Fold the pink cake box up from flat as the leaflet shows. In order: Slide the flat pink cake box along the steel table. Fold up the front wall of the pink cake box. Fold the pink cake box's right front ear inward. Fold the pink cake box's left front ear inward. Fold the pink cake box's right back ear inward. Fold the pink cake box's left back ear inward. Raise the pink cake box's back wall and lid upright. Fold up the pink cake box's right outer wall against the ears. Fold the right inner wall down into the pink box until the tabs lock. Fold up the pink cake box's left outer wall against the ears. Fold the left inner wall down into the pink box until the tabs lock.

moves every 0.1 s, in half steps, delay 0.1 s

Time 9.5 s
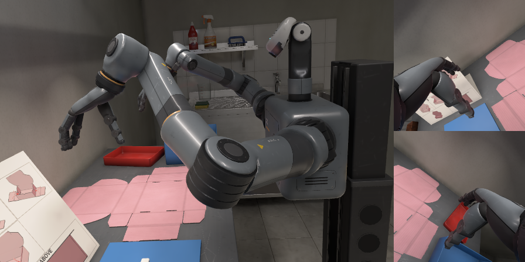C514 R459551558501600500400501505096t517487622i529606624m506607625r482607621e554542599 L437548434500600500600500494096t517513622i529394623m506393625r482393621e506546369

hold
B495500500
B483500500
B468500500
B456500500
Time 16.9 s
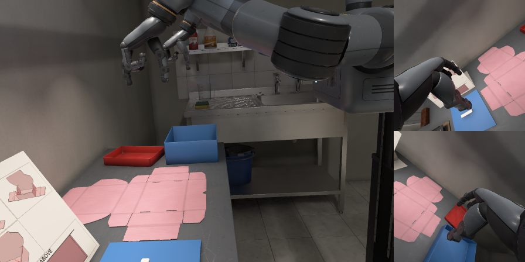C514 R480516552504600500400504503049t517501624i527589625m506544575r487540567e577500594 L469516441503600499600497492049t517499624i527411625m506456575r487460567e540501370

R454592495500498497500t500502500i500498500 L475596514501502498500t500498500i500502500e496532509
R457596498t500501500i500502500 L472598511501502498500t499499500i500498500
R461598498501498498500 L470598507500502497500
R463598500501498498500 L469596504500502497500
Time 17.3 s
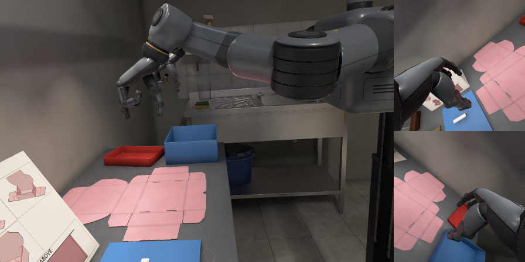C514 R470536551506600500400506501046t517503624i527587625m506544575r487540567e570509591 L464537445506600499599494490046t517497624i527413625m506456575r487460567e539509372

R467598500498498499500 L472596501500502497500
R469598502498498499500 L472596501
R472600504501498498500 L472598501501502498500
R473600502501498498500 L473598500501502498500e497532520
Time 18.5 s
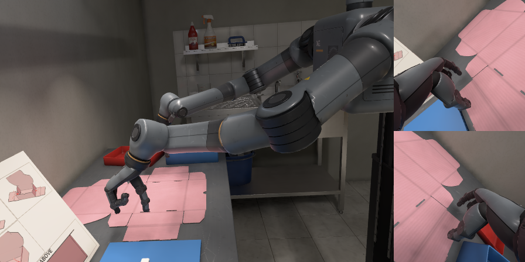C514 R454601552513599500401513496046t517504624i527589625m506544575r487540567e559534574 L450601444513599498598487485047t516496624i527411625m506456575r487460567e538533388

R502520501 L500518497500502500500
R502506501 L501504498
hold
hold
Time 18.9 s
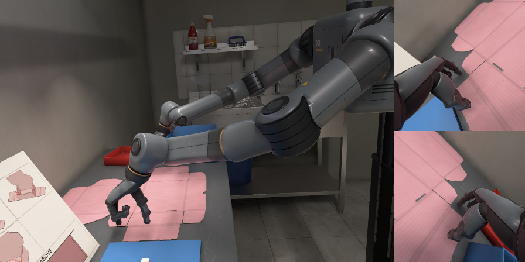C514 R454607553514599501401514495046t517504624i527589625m506544575r487540567e558536572 L450608444514599498598486484047t516496624i527411625m506456575r487460567e538535390

L500500500
Re504518491
Re510538480
R503502500e512546471
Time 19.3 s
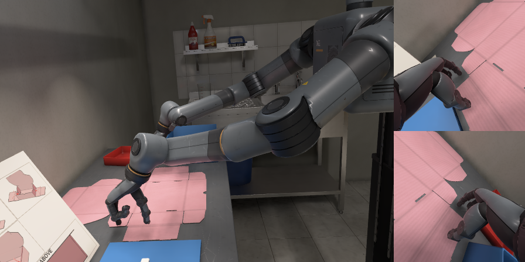C514 R454607553513599501401514495046t517504624i527589625m506544575r487540567e558538571 L450608444514599498598486484047t516496624i527411625m506456575r487460567e538535390

R503502502e511544466
Re509542462
R502502501e504540458
R503502500500500497500e502534454
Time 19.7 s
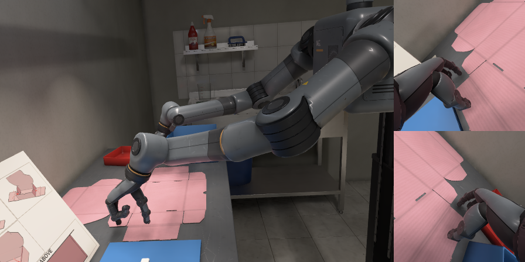C514 R454607553513599501401513495046t517504624i527589625m506544575r487540567e561547564 L450607444514599498598486484047t516496624i527411625m506456575r487460567e538535390

R503504500e500530453
R501502498e499528452
R503502500e500520457
Re500508477
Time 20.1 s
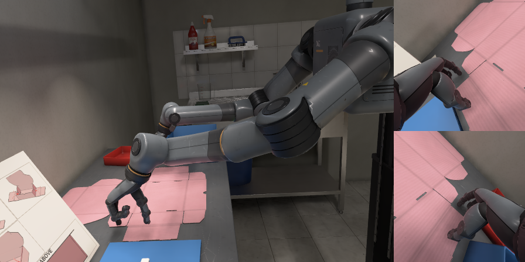C514 R454607553514599500401514495046t517504624i527589625m506544575r487540567e561554553 L450608444514599498598486484047t516496624i527411625m506456575r487460567e538535389

hold
hold
hold
Le502510504
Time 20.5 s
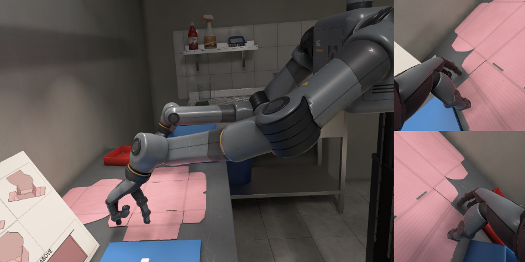C514 R454607553514599501401514495046t517504624i527589625m506544575r487540567e561555551 L450607444514599498598486484047t516496624i527411625m506456575r487460567e538535390

L502500501e513530512
Le520546520
Le522550527
L502500501e525550534
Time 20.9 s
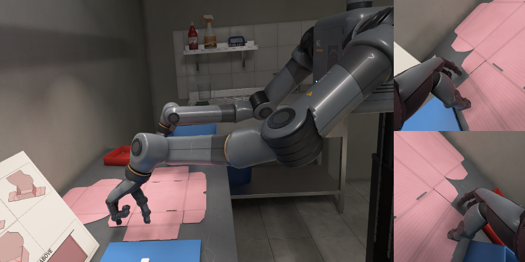C514 R454607553514599501401514495046t517504624i527589625m506544575r487540567e561555551 L450607444514599498598486484047t516496624i527411625m506456575r487460567e541540392

Le524546538
L502502501e522540541
Le521538546
Le518532549
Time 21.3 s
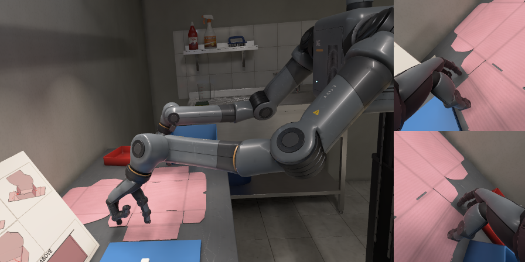C514 R454607553514599501401514495046t517504624i527589625m506544575r487540567e561555551 L450607444513599498598486484047t516496624i527411625m506456575r487460567e546550400

L502502501498500499500e515524544
Le508512526
hold
hold
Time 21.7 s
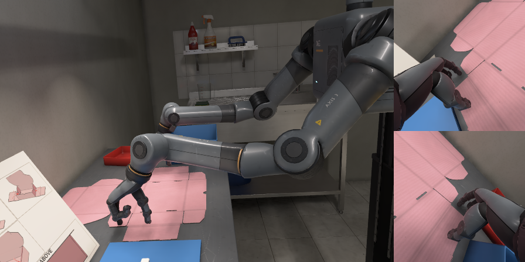C514 R454607553514599501401514495046t517504624i527589625m506544575r487540567e561555551 L450607444514599497598486485047t516496624i527411625m506456575r487460567e550556408

R498500499 L500502500
R494510495 L498512499
R489520492 L496524499502502501500
R492520494 L497524500
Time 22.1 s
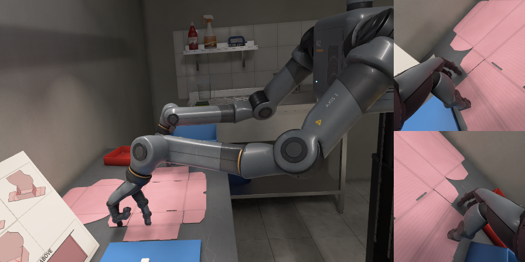C514 R453608552514599501401514495046t517504624i527589625m506544575r487540567e560555550 L450609444514599497598486484047t516496624i527411625m506456575r487460567e550556408

R500512497 L503516500
R511512496 L510510503
R518510493500502497500i500502500 L516508505
R528508493 L526508505
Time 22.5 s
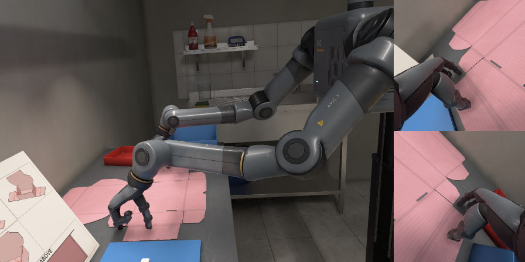C514 R453609551512599501401512495047t517504624i527590625m506544575r487540567e560555549 L450611444512599498598488484047t516496624i528410625m506456575r487460567e550556409

R539506494 L538506499i500502501
R564506495 L561508496i500503501
R585506494i500497501 L582506491i500505501
R595506494i500496501 L593506490
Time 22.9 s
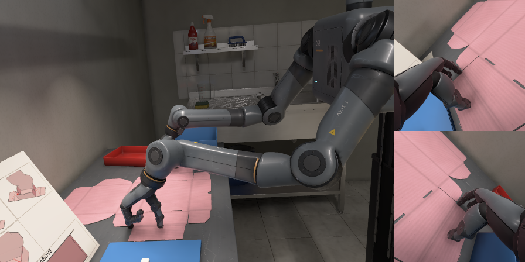C514 R463609549512599500401512496048t517504624i528592625m506544575r487540567e569561551 L460611444511599499598488484049t516496624i528407625m506456575r487460567e558561405

R595504494i500495501 L593506490i499506500
R595504494 L590506490
R593504492i500496500 L590506490499500494500
R595504494 L590506490
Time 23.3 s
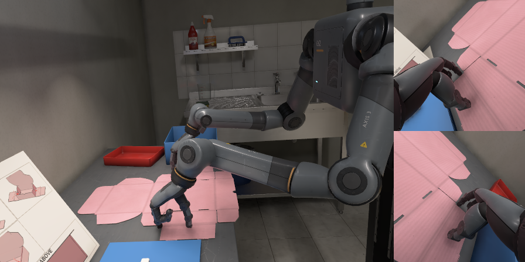C514 R483609547512599500401512495046t517504624i527589625m506544575r487540567e588568553 L479611442512599499598488484046t516496624i527412625m506456575r487460567e574568398

R595504494 L590508490
R585504494502500497500 L582508491
R569504494 L569506492
R548504496 L549506494
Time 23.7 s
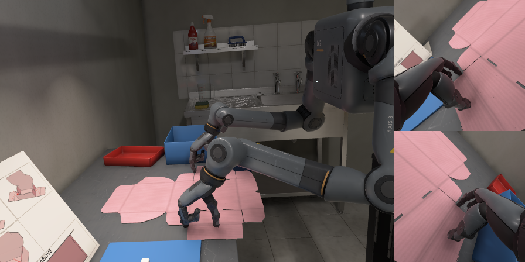C514 R502609546513599501401513496045t517504624i527588625m506544575r487540567e607570553 L497611440512599499598488484046t516496624i527411625m506456575r487460567e590571394

R530504497 L530506497
R516506499i500499500 L514506498
hold
Li500502500
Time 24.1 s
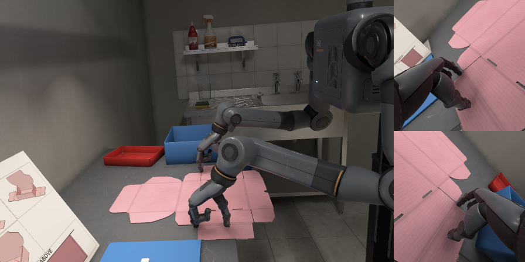C514 R507610545513599501401513496046t517504624i527589625m506544575r487540567e614570553 L502611440512599499598488484046t516496624i527411625m506456575r487460567e596571392

hold
R503504500
R502492501 L503494500
R503478500 L504478501
R506452489i500499500 L509454512i500501500
R512436474i500501500 L516436525i500499500
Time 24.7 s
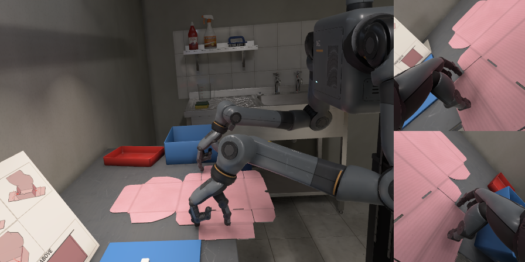C514 R508608545514599501401514495045t517504624i527587625m506544575r487540567e614570553 L503609440513599498598486484046t516496624i527413625m506456575r487460567e596571392

R514438458 L520438540i500498500
R513450450 L520450547
R506472465i500501500 L512472534
L503490512
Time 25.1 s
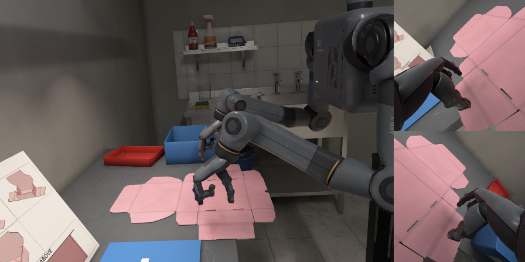C514 R511595537514599501401514495046t517504624i527588625m506544575r487540567e613571552 L507596448513599498598486484046t516496624i527411625m506456575r487460567e593572396

hold
R500500500
hold
B492500497
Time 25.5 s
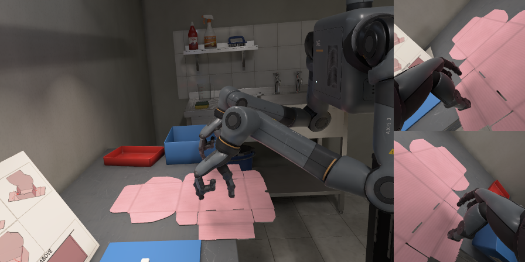C514 R511594535514599501401514495046t517504624i527589625m506544575r487540567e612571552 L507595449514599498598486484047t516496624i527411625m506456575r487460567e593572397

B477500491
B462501484
B454501480
B455501481
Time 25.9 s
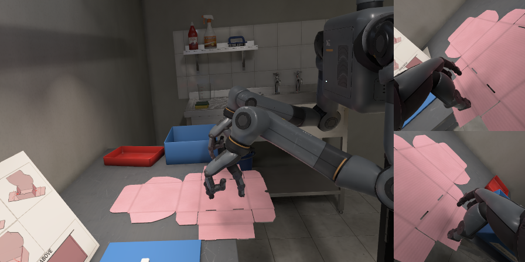C514 R524594538515599500401515499046t517504624i527589625m506544575r487540567e623571551 L517596452514599498597485481047t516496624i527411625m506456575r487460567e600572397

B463501486
B478500492
hold
L489506502
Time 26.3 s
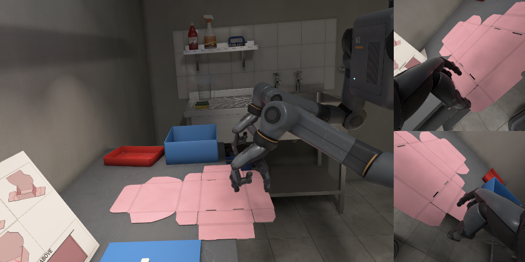C514 R542593541513599500401513502046t517504624i527589625m506544575r487540567e643571550 L532595455513599497596487477047t516496624i527411625m506456575r487460567e613572396

hold
hold
hold
hold
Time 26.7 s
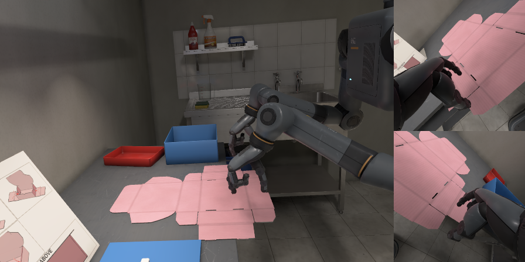C514 R540594540514599500401514502046t517504624i527589625m506544575r487540567e642571550 L530595455514599497596486477047t516496624i527411625m506456575r487460567e612572396

hold
hold
R520504470498496506500t500503500i500496500 L513498512504512505500t500497500i499505500
R540504437496490515500 L525496526507524510500t501491500i499511500
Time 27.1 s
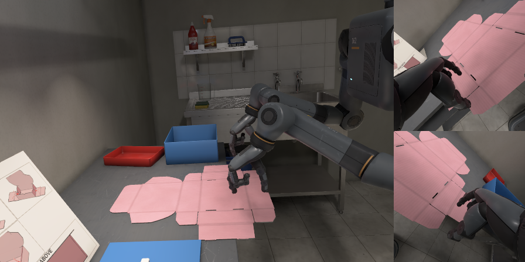C514 R540594540514599500401514502046t517504624i527589625m506544575r487540567e642571550 L531595455513599497596487476046t516496624i527411625m506456575r487460567e612572396

R537508418498486523500t500503500i500496500 L507500538509528512500t501490500i499512500
R520514410497482528500t500503500i500496500 L477508548510528510500t500491500i499512500
R507520410494480528500 L453514550508528509500t500492500i499512500
R502526414493480530500t500503500i500497500 L444516548507528510500t500492500i499511500
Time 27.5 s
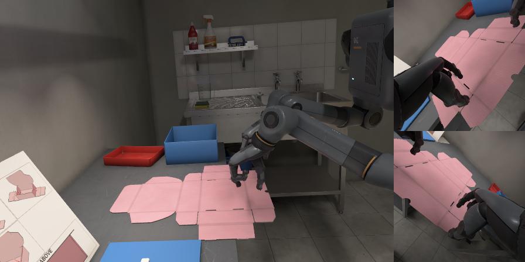C514 R547596521496600497401496490040t517507624i527583625m506544575r487540567e656570544 L530596464505600502590496456029t517486624i526425625m506456575r487460567e612572395

R504536418494480531500 L446514545509528512500t500493500i500505500
R509544424494478531500 L450512543509528512500t500491500i500504500
R508556449494478531500t499500500i500497500 L450514540509528512500t500498499i500505499
R506564472493480530500t500507500i499491499m500500498r500500498 L447516540510528510500t501487497i499516495m500500498r500499498
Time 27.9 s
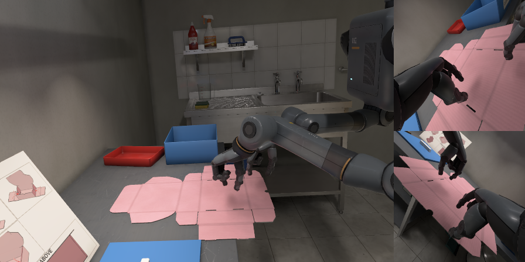C514 R547604504474596490407473476037t517509624i527581625m506544575r487540567e666567539 L518599475498600507578506438016t517477624i525434625m506456575r487460567e602570396

R504552491493480530500t500501500i500501500m500501500r500499500 L449520542510528510500t500497500i500501500m500501500r500499500
R505534496493480530500i500503500m500500501r500500501 L450524543510528513500t500492499i499504499m500500499r500500499
R506516499496488519500m500500501r500500501 L461530538510528513500t501486496i499509496m500500497r500500498
R503504500498496506500 L474534531509528512500t499501500i500495501m500500501r500500501
